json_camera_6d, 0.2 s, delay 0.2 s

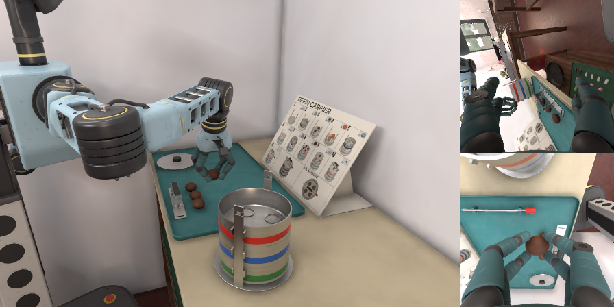R -45 49 839, -5 83 56, -95 14 -29, 19, tips 19 -17 131, 19 18 131, -19 18 131, -19 -18 131. L -368 30 1033, 39 70 -60, 1 65 76, 112, tips 19 66 131, 19 -66 131, -19 -66 131, -19 66 131. Base. Camera 523, -1 -93 -38
{"right": {"position": [-0.045, 0.049, 0.839], "rotation": [0.323, 0.539, -0.778, -0.945, 0.142, -0.294], "gripper": 0.019, "thumb": [0.019, -0.017, 0.131], "index": [0.019, 0.018, 0.131], "middle": [-0.019, 0.018, 0.131], "ring": [-0.019, -0.018, 0.131]}, "left": {"position": [-0.368, 0.030, 1.033], "rotation": [-0.923, 0.295, -0.248, 0.005, 0.653, 0.757], "gripper": 0.112, "thumb": [0.019, 0.066, 0.131], "index": [0.019, -0.066, 0.131], "middle": [-0.019, -0.066, 0.131], "ring": [-0.019, 0.066, 0.131]}, "base": [0.000, 0.000, 0.000]}

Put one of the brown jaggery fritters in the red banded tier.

{"right": {"position": [0.008, 0.048, 0.741], "rotation": [0.319, 0.573, -0.755, -0.945, 0.134, -0.298], "gripper": 0.015, "thumb": [0.018, -0.016, 0.131], "index": [0.019, 0.016, 0.130], "middle": [-0.019, 0.016, 0.130], "ring": [-0.019, -0.016, 0.130]}, "left": {"position": [-0.368, 0.030, 1.033], "rotation": [-0.923, 0.295, -0.248, 0.005, 0.653, 0.757], "gripper": 0.112, "thumb": [0.019, 0.066, 0.131], "index": [0.019, -0.066, 0.131], "middle": [-0.019, -0.066, 0.131], "ring": [-0.019, 0.066, 0.131]}, "base": [0.000, 0.000, 0.000]}
